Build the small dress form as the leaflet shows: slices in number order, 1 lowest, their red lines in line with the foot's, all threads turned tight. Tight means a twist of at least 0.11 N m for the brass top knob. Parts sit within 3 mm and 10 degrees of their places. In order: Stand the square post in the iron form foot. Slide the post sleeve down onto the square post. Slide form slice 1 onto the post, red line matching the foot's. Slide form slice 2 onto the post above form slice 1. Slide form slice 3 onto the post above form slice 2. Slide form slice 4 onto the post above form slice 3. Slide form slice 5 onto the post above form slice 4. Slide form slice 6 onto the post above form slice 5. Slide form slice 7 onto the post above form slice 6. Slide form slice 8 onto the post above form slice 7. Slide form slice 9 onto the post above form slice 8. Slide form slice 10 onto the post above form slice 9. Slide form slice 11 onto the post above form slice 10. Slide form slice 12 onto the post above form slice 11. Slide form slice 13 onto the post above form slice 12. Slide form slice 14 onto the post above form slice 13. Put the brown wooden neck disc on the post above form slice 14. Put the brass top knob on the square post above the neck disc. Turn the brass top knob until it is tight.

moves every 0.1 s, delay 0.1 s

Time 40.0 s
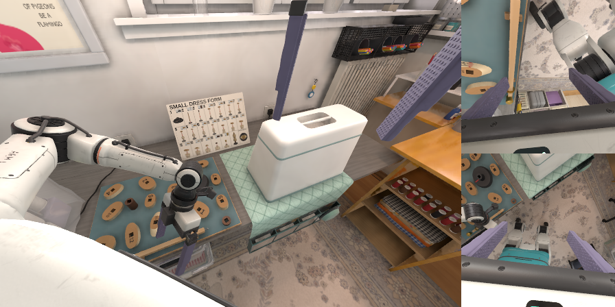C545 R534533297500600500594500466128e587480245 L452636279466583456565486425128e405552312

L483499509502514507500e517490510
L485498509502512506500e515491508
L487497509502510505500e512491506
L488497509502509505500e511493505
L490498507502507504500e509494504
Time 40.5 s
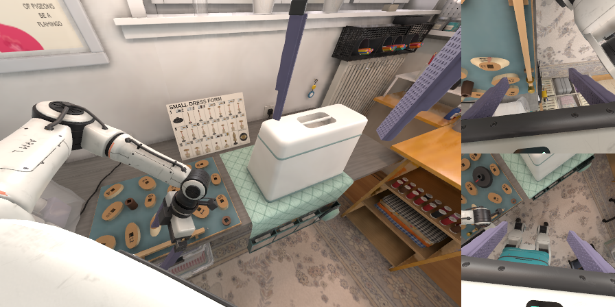C545 R534533297500600500594500466128e587480245 L442635284446579471544497410128e414546317

L493498505501505503500e507495503
L496498504500503502500e504496502
L498499503
hold
hold
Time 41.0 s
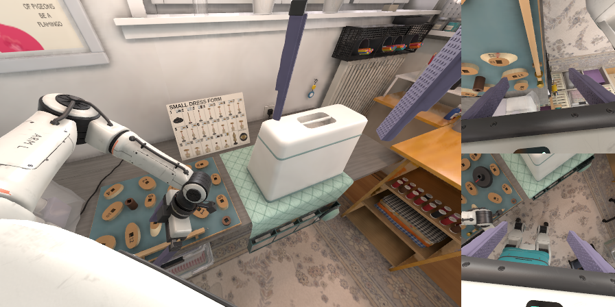C545 R534533297500600500594500466128e587480245 L439634286441577475538499407128e416545318

L500501499501500500460
L500503499500500500460
L500505500500500500460
L500506501
L500507501
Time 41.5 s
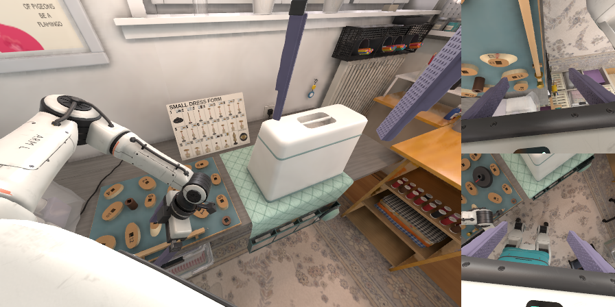C545 R534533297500600500594500466128e587480245 L439636286441577476538500407120e416546318

L500507500500501500460
L500507500500501500460
L500507500500500500461
L499508500
L499509500
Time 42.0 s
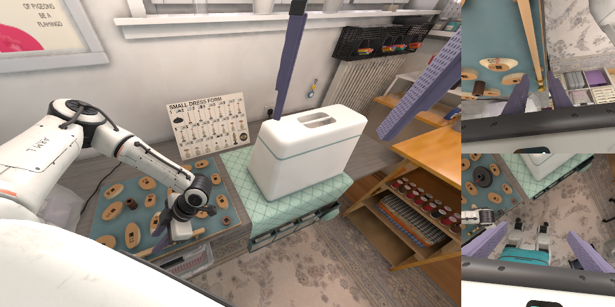C545 R534533297500600500594500466128e587480245 L439640286440577476537500407030e418548318

L497513499
L494517498
L492521497e496514496
L492522497e494518494
L493517497e493515494
